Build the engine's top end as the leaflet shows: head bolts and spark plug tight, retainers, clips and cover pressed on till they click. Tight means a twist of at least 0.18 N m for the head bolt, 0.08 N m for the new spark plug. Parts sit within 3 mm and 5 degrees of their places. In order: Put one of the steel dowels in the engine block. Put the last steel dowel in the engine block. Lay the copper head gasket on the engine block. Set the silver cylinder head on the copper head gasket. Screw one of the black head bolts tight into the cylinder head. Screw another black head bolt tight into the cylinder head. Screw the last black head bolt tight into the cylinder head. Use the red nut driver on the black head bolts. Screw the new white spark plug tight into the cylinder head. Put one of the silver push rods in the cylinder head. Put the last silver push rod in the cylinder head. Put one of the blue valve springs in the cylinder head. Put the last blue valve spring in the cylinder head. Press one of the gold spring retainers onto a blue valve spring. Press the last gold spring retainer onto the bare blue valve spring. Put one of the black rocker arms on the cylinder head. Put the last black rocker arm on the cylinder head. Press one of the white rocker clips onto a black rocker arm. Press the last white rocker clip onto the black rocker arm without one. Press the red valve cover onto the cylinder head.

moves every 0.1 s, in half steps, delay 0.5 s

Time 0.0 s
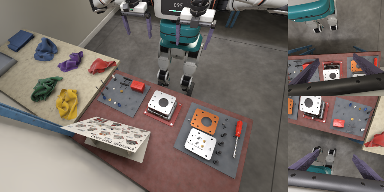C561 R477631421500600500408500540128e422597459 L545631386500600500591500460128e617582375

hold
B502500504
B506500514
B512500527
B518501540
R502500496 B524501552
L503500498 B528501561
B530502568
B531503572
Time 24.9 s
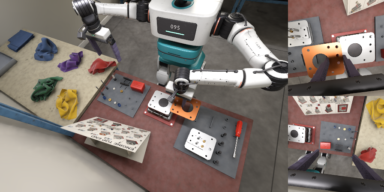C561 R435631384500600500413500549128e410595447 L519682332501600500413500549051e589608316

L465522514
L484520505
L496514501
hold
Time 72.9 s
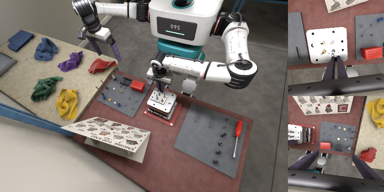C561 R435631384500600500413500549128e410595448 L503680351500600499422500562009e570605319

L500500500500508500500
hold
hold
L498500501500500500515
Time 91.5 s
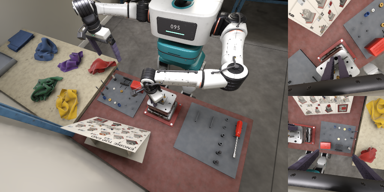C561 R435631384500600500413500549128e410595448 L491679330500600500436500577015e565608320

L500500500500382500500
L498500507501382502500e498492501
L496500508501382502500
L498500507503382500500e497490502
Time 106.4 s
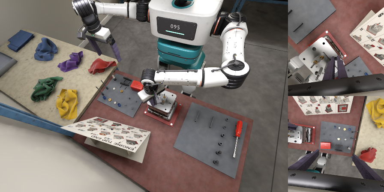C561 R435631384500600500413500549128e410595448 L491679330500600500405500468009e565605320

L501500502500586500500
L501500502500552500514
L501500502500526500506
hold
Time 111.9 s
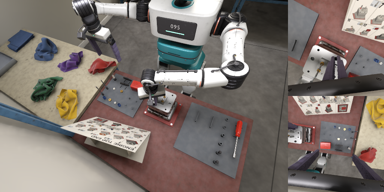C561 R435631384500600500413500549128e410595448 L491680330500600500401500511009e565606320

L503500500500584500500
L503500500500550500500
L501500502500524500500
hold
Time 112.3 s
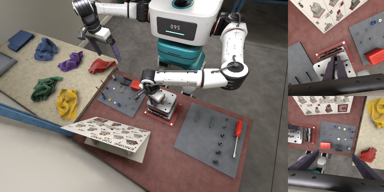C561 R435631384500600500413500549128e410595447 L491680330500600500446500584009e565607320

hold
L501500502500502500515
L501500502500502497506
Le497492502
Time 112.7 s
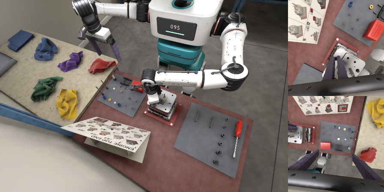C561 R435631384500600500413500549128e410595447 L491680330500600500487500599009e566609320

hold
L501500504500498500500
L501500504
L501496504
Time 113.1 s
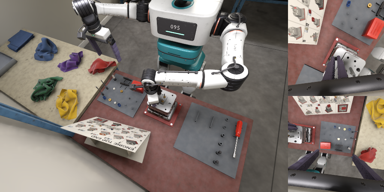C561 R435631384500600500413500549128e410595447 L491680329500600499488501599013e565609320

L499478506
L499452506
L499408506
L507370502501496502509
L540410480500480500500e535452496
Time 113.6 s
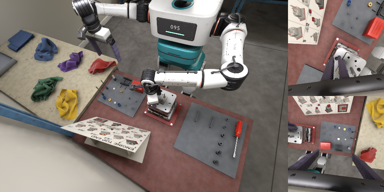C561 R435631384500600500413500549128e410596447 L491680329500600500488500599014e565608320

L564472449502462499500e562480486
L579508432502442499500e579500482
L584526436502428499500e584516484
L583534437502422499500e583516490
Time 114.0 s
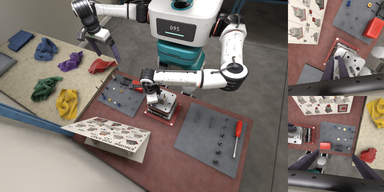C561 R435631384500600500413500549128e410595447 L490668329499600499488501599015e566601320

L582538436500420500500
L583536434500422500500
L584536436500422500500
L584536436499422498500
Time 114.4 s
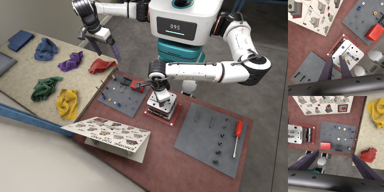C561 R435631384500600500413500549128e410595448 L505663319500600500456500590024e582600317

L583536437500422497500e560512510
L582536436500422500500e557508512
L583534434500422500500
L584536436499422498500
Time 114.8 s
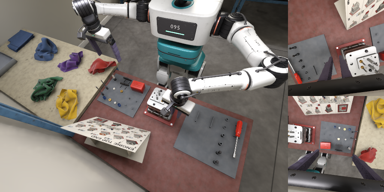C561 R435631384500600500413500549128e410595448 L523671304499600500412499548024e600604316

L583536437499422498500
L583536437499424498500
L582536436500426500500
L578536438500432500500e519510508
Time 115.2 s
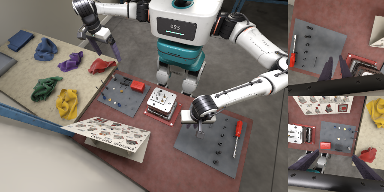C561 R435631384500600500413500549128e410595448 L542679290499600500401499490024e613608319

L570534447499446498500e512506506
L551536461499466498500
L532538476497484500500
L514528489
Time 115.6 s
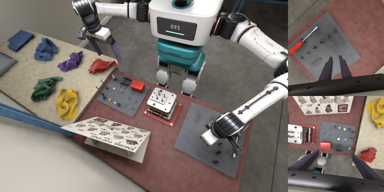C561 R435631384500600500413500549128e410595448 L560687276500600500423500436024e620612321

L505514496
L499506498
hold
hold
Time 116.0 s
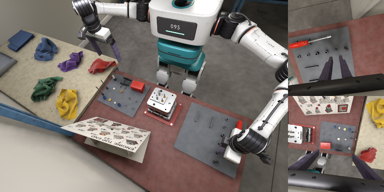C561 R435631384500600500413500549128e410595448 L573695266500600501451501413024e621615322

hold
L500518500
L499538498
L499536498
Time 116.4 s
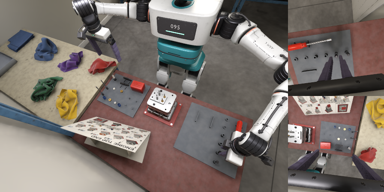C561 R435631384500600500413500549128e410595448 L574698264500600500451500413024e621615322

L500522500500500500476
L500510500
L500504500
hold
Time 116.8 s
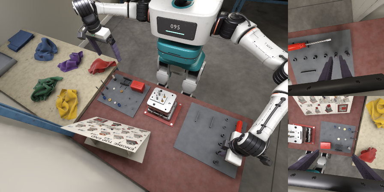C561 R435631384500600500413500549128e410595448 L574702264500600500451500413024e620617321

hold
hold
L500496500
L500472500
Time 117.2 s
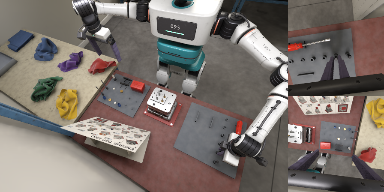C561 R435631384500600500413500549128e410595448 L574705264500600500451500413009e620618321

L498444504500496500500
Re500500500 L481428525500482500500e514466505
L465430547502466499500
L454444565502448499500
L448462574503434500500
L445468580503428500500
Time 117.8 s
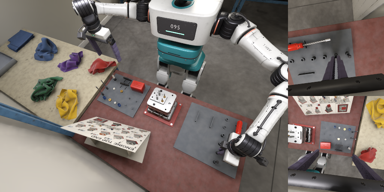C561 R435631384500600500413500549128e410595448 L574701264500600500451499413009e621616322

L444468578503426500500e497484500
L444470578503426500500e490478497
L444470578501426502500
L444468578501426502500
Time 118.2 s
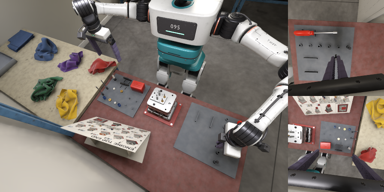C561 R435631384500600500413500549128e410595448 L566688276500600499481499402009e624611323

L444468578503426500500
L444470578503426500500
L444470578502426499500
L445468577500426500500e456474488
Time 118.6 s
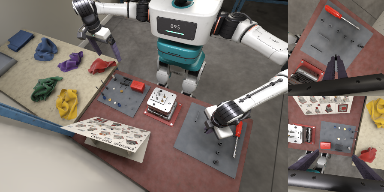C561 R435631384500600500413500549128e410595447 L554681293500600499536499407009e623607323

L445468577501426502500e450470490
L444468575501426502500e444468492
L445470577503428500500e441466495
L447472576501434502500
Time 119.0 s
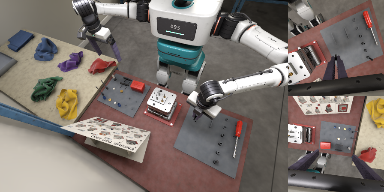C561 R435631384500600500413500549128e410595447 L543675308500600500576500435009e618604321

L449476572501442502500
L460494556501462502500
L471512537501482502500
L486520521501492502500
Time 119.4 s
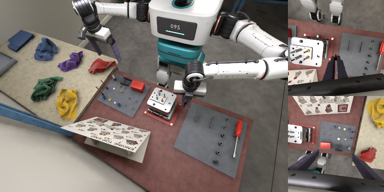C561 R435631384500600500413500549128e410595447 L530667327501600499600499492009e602596318

L496518505
L500510500
hold
hold
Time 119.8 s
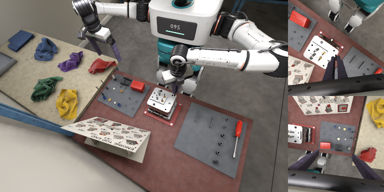C561 R435631384500600500413500549128e410595448 L520664341500600499596500527009e591592319

hold
L500502500
L502504499
L502508499
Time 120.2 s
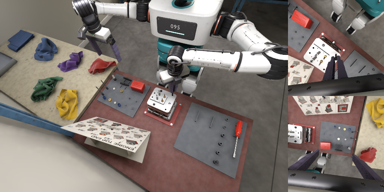C561 R435631384500600500413500549128e410595448 L519667343500600500596500529009e590593318

L500510500
L500512500
L500512500
L500510500
L500510500
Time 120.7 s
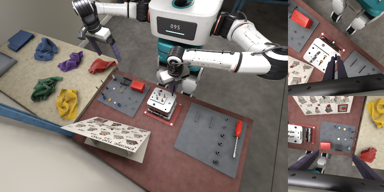C561 R435631384500600500413500549128e410595448 L519667342500600500596500529009e590593318

L500512500
L500512500
L500510500
L500510500
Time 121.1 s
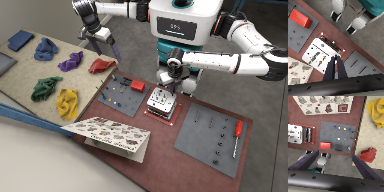C561 R435631384500600500413500549128e410595448 L519670342500600500596500529009e590595318

L500512500
L500512500
L500510500
L500510500e498496501
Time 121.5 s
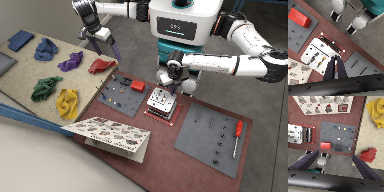C561 R435631384500600500413500549128e410595448 L519673342500600500596500529009e590596317

L501512502
L498510501
L500510500
L500512500
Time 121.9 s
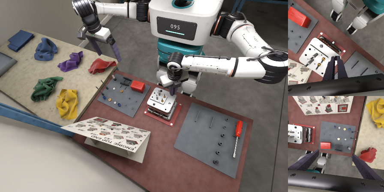C561 R435631384500600500413500549128e410595448 L519675342500600500596500529009e589597317

L500510500
L500506500
hold
hold
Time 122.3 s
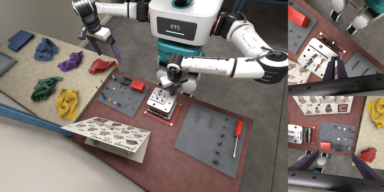C561 R435631384500600500413500549128e410595448 L519678343500600500596500529009e589597317

L503504500500550500500
L503504500500600500500
L503504500499618498500
L503504500500618497500e499504498
L503504500500618497500
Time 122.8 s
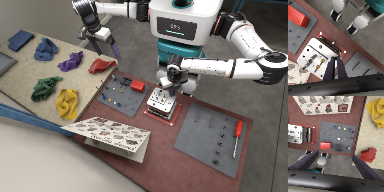C561 R435631384500600500413500549128e410595448 L519679343500600500596500529009e589598317

L503504500499620498500
L504504502500620500500
L504504502502620499500e502508499
L504504502500618497500
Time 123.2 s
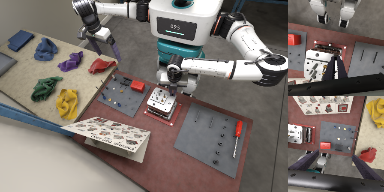C561 R435631384500600500413500549128e410595448 L519679343499600500592501460009e589600317

L506502501499618498500
L506502501500620500500e500508500
L506502501499620498500
L504502499499618498500
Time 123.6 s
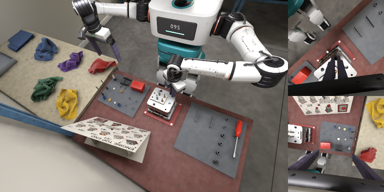C561 R435631384500600500413500549128e410595448 L519679343499600500526500403009e589602316

L504502499500618497500e502504499
L504502499500620497500
L504502499499620498500
L504502499500618500500e500508500
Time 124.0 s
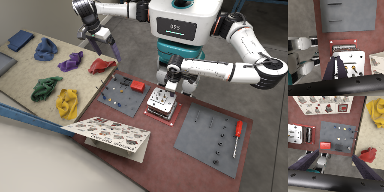C561 R435631384500600500413500549128e410595448 L519679343499600500441500419009e589604316

L504502499500614500500
L504502499499586498500
L503502498499552498514
L503502498502526499506
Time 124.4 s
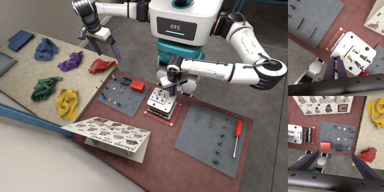C561 R435631384500600500413500549128e410595448 L519679343500600500400500496009e589606316

hold
hold
hold
hold
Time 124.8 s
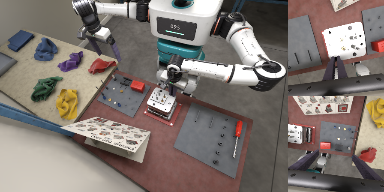C561 R435631384500600500413500549128e410595448 L519679343500600500422500563009e589607316

L503500498499492498500
L502500499499450498500e500490500
L502500499499406498500
L502498499499386498500
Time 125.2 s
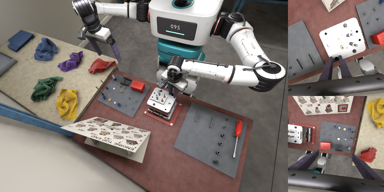C561 R435631384500600500413500549128e410595448 L519679343500600501427499568015e590607316

L502500499500382500500e501488502
L500500500500382500500
L500500500500382500500
L500500500500382500500
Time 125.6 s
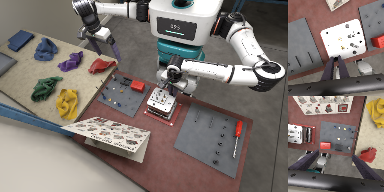C561 R435631384500600500413500549128e410595448 L519679343500600500412500548015e589606316

L500498500500382500500e498492501
L500498500500382500500
L500500500500382500500e497488502
L500500500500382500500
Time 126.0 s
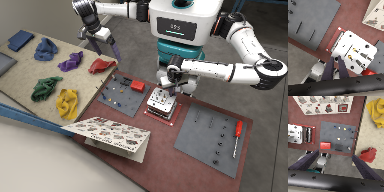C561 R435631384500600500413500549128e410595447 L519679343500600500408500461015e590604316

L500498500500382500500
L500500500502382499500e498490501
L500500500502382499500
L500500500500384500500
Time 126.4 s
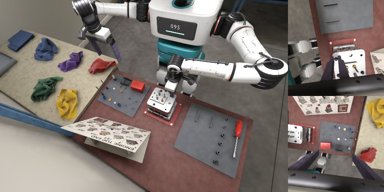C561 R435631384500600500413500549128e410595448 L519679342500600500463500407015e590603316

L500500500500384500500e501490502
L500500500500382500500
L500498500500386500500
L500500500500416500500
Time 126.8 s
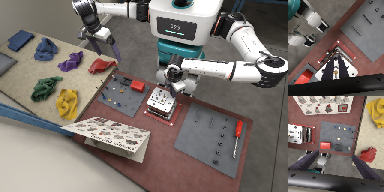C561 R435631384500600500413500549128e410595448 L519679342500600500559500419015e589601316

L500500500500448500485
L500500500500476500500
hold
hold
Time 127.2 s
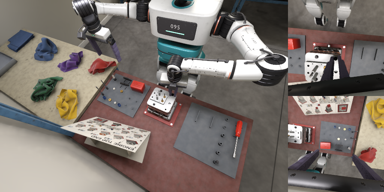C561 R435631384500600500413500549128e410595448 L519679343500600500600500495015e589599317

L503500500500500500500
hold
hold
L503500500499550498500e500496500
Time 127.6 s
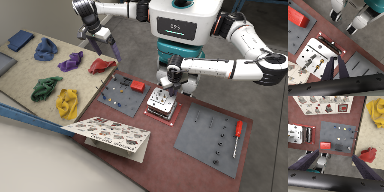C561 R435631384500600500413500549128e410595448 L519679342500600500596500529009e589599317

L503500500499600498500
L504500502499618498500
L504500502502620499500e502508499
L504500502500620497500
L504500502499620498500
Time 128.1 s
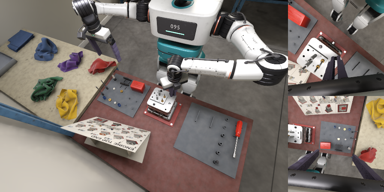C561 R435631384500600500413500549128e410595448 L519679342499600500597500525009e589599317

L506500501499620498500e502506499
L506500501500620497500
L506500501500620497500
L506500501499620498500e502506499
